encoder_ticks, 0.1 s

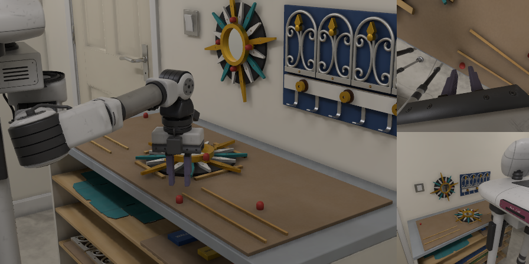R joints 106 98 -77 134 -74 93 -24, 505 -198 65, 0 1 -100, 81 -58 0, 26. Torso joints 576. Base. Camera 9 -1400 569, 40 87 -29, 91 -42 -3
3250,3167,1175,3578,1201,3108,1774,26,576,0,0,2048

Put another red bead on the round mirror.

3258,3162,1164,3582,1191,3106,1772,26,576,0,0,2048
